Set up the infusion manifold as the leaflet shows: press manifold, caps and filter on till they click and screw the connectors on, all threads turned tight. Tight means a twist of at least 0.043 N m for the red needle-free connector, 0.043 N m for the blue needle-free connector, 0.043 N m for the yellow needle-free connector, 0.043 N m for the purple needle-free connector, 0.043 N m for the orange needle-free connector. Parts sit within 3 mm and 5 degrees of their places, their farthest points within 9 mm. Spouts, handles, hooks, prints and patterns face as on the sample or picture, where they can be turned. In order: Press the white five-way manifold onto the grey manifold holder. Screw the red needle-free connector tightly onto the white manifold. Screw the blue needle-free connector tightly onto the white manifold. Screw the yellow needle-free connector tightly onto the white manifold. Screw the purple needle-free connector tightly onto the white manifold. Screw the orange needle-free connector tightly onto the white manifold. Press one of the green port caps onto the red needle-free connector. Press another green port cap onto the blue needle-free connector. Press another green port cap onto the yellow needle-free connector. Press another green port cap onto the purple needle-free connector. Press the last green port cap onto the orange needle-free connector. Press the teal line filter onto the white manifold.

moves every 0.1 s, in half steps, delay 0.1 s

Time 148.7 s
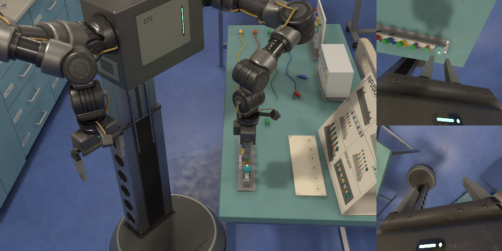C538 R434701470500600500429500429110e379604473 L535746531500600499489500401040e574651569

L500456500
L501476501
hold
hold
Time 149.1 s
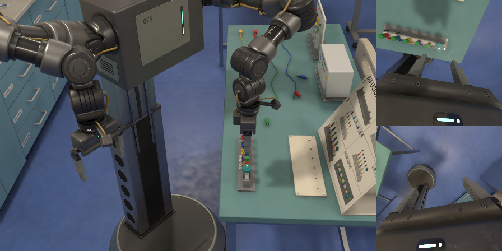C538 R434701470500600500429500429110e379603473 L535739531500600500489500401060e574645570

hold
hold
hold
hold
hold
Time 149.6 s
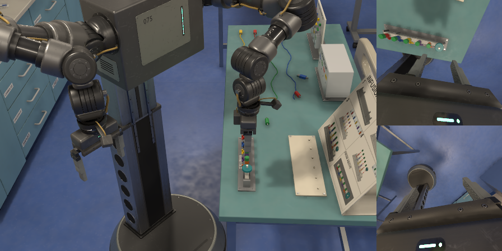C538 R434701470500600500429500429110e379603473 L535740531500600500489500401060e574645570

hold
hold
hold
hold
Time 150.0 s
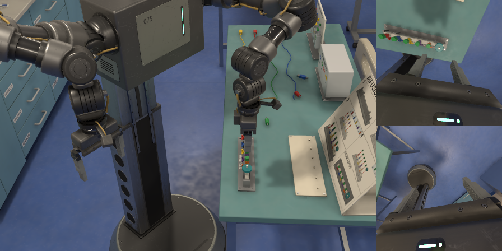C538 R434701470500600500429500429110e379603473 L535740531500600500489500401060e574645570

hold
L500500500
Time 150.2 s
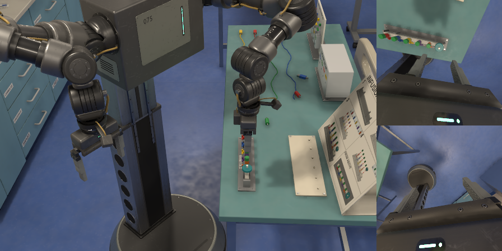C538 R434701470500600500429500429110e379603473 L535740531500600500489500401060e574645570

done
